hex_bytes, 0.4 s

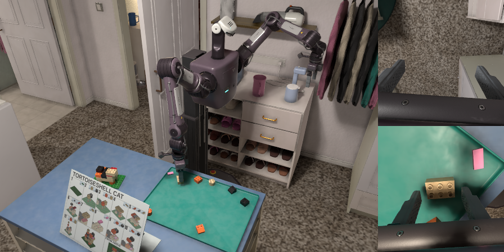R -78 1149 1217, 1 100 0, -18 0 98, 62. L 691 868 1688, 0 100 0, 57 0 82, 110. Base. Camera 2036, -2 57 82, 100 3 0

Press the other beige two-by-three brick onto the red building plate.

8007FD90B8008008006EF800800800800800800000800800800
